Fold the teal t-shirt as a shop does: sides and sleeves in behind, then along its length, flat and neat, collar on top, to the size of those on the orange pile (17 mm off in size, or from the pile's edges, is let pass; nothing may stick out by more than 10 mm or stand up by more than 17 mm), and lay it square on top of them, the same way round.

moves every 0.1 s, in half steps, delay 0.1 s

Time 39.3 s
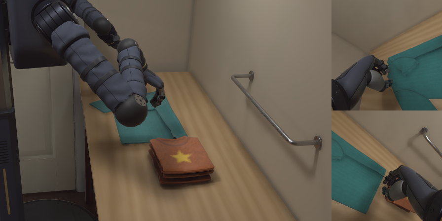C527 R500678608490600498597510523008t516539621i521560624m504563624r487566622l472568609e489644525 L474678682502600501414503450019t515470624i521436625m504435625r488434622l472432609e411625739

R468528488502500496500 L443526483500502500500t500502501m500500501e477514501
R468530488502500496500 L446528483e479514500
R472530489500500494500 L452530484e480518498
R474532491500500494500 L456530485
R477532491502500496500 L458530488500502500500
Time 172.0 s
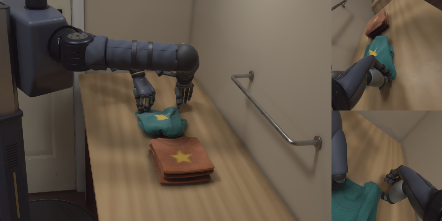C527 R533708672500600500509500600033t515523624i521571625m504571625r488571622l473573609e527622577 L493713659501600500448500585000t515463625i522450626m505449626r487453621l472451610e414659719

R484496493
R488500495e500492500
R495510497
R500518500
hold
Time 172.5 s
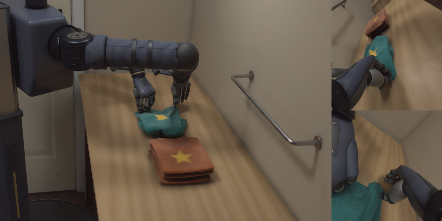C527 R529707670500600500509500600033t515523624i521571625m504571625r488571622l473573609e527620576 L493713659501600500448500585000t515463625i522450626m505449626r487453621l472451610e414659719

R501504502
R500500500
hold
hold
R501504502
R504506502
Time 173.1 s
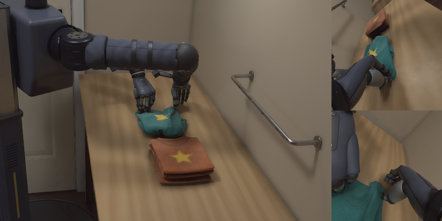C527 R529709670500600500509500600033t515523624i521571625m504571625r488571622l473573609e527621577 L493713659501600500448500585000t515463625i522450626m505449625r487453621l472451610e414659719

R505506503
R505506503
R505508503
R506508500
R504508502
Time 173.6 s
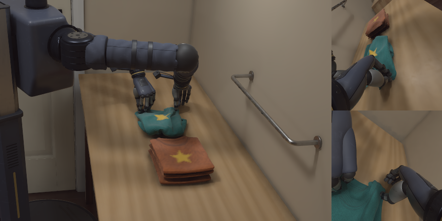C527 R531711671500600500509500600033t515523624i521571625m504571625r488571622l473573609e527622578 L493713659501600500448500585000t515463625i522450626m505449625r487453621l472451610e414659719

R503510500
R501510502
R503510500
R503510500
R502512499
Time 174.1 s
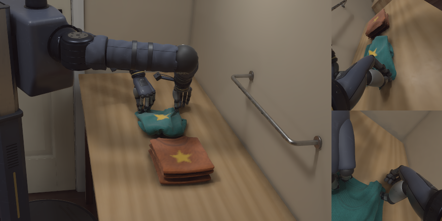C527 R531713671500600500509500600034t515522624i521571625m504571625r488571622l473573609e527624578 L493713659501600500448500585000t515463625i522450626m505449625r487453621l472451610e414659719

R502512499
R500502500 L501502502500500500500
Rt499502500
L501502502
hold
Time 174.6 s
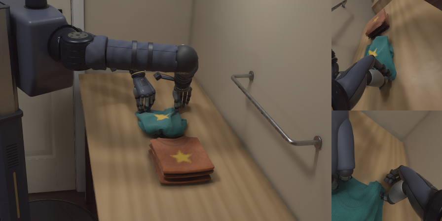C527 R531713671500600500509500600034t515522624i521571625m504571625r488571622l473573609e527624578 L493713659501600500448500585000t515463625i522450626m505449625r487453621l472451610e414659719

hold
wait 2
R500504497
R500506497t500502501
hold
R500506500
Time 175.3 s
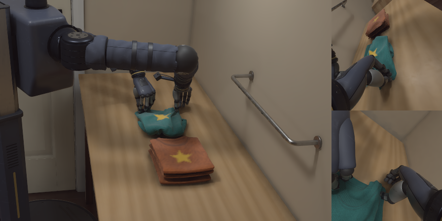C527 R531713671500600500509500600033t515523624i521571625m504571625r488571622l473573609e527624578 L493712659501600500448500585000t515463625i522450626m505449626r487453621l472451610e414659719

R500508500t500501500
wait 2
Rt500508499i500496500m500495500r500495500l500495500
R500508497
R500508494i500495500m500495500r500495500l500495500
R500506494t500506500i500495500m500495500r500495500l500495500
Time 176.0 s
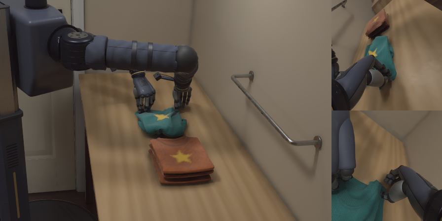C527 R531712671500600500509500600027t515526625i521568625m504568625r488568622l473570609e527624578 L493712659501600500448500585000t515463625i522450626m505449626r487453621l472451610e414659719

R500506494i500495500m500495500r500495500l500495500
R500506494t500504500i500495500m500495500r500495500l500495500
R499508493t500506500i500495500m500495500r500495500l500495500
R499506493t500506500i500495500m500495500r500495500l500495500
R502506493t500505500i500495500m500495500r500495500l500494500
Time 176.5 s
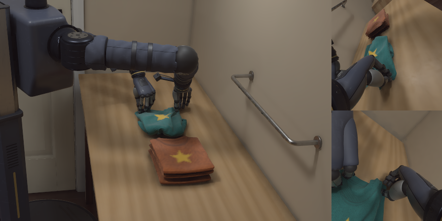C527 R531712669500600500509500600013t515532625i521561625m504560625r488560622l472563609e527624577 L493712659501600500448500585000t515463625i522450626m505449626r487453621l472451610e414659719

R502508493t501506500i500495500m500495500r500494500l500494500
R500508494t500506500i500495500m500495500r500494500l500494500
R499506493t500506500i500494500m500494500r500494500l500494500
Rt500508499i500494499m500494499r500494500l500494500
R500508497t500507499i500493498m500494499r500495500l500495500
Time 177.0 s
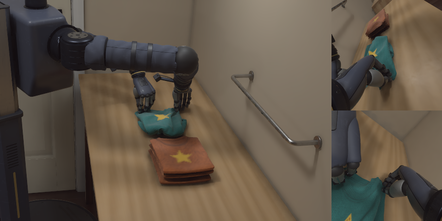C527 R531712668500600500509500600000t515539625i521554626m504553626r488552622l472554610e527624575 L493712659501600500448500585000t515463625i522450626m505449626r487453621l472451610e414659719

Rt500506499i500495499m500499500
Rt502519493i499488496m501496498
Rt504535482i498479491m501492495
R502508499t507546470i497472485m501488492
Rt507541473
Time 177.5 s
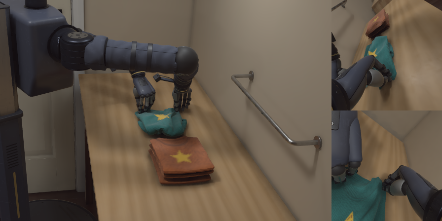C527 R531713667500600500509500600000t514546624i521553626m504548625r488547622l472549610e527624575 L493712659501600500448500585000t515463625i522450626m505449626r487453621l472451610e414659719

Rm501489494
Rt507535476i497477487
hold
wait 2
R498492501 L498494501
R498482504 L495484504
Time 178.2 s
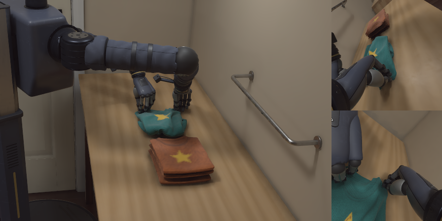C527 R531713667500600500509500600000t513552621i522548625m503549624r488547622l472549610e527624575 L493712659501600500448500585000t515463625i522450626m505449626r487453621l472451610e414659719

R500472506 L494474505
R498468507 L493468504
R498464507 L493466504
R498462507 L491464505
R498460507 L492462507
